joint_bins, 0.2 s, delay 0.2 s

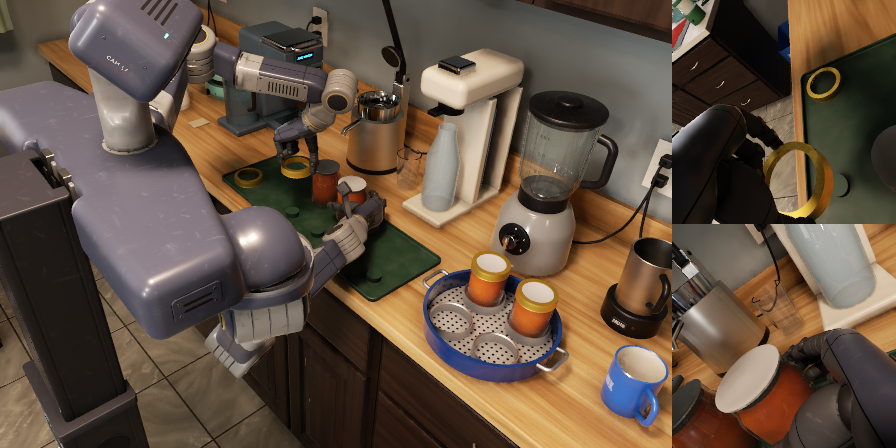R joints -68 35 56 70 21 -25 27, 585 184 57, 26 91 -31, 96 -28 0, 92, tips 15 -6 124, 21 101 126, 4 100 126, -12 101 122, -28 99 105. L joints 32 104 -102 80 91 -115 154, 484 267 156, -1 0 -100, 36 -93 0, 47, tips 15 -5 125, 14 -87 126, 6 -45 62, -10 -43 56, -22 -42 51. Torso joints 630. Base. Camera -192 -668 841, 52 61 -60, 77 -64 2

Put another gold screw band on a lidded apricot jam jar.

128 128 128 127 128 129 128 241 128 130 128 128 126 128 128 127 128 128 126 128 128 126 129 128 128 128 128 128 128 128 83 128 128 128 128 128 128 128 128 128 128 128 128 128 128 128 128 128 128 128
